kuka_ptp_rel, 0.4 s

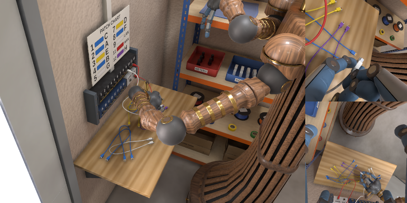R joints -73 104 57 136 -132 -113 -138, 355 -166 592, -19 15 -97, 43 90 5, 195, tips 0 -110 179, 109 0 179, 0 109 179, -109 0 179. L joints 49 75 -111 98 -65 56 -81, 578 69 158, -27 -62 -74, -33 -66 67, 0, tips 0 -21 145, 13 0 180, 0 24 105, -13 0 180. Torso joints 479. Base. Camera 266 1226 1254, 22 -72 -66, -94 -34 5

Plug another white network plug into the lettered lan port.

R: PTP_REL {A1 0.05, A2 0.02, A3 0.04, A4 -0.01, A5 0.01, A6 0.02, A7 -0.03}
L: PTP_REL {A1 5.22, A2 -1.83, A3 0.14, A4 1.60, A5 3.57, A6 -4.62, A7 8.56}
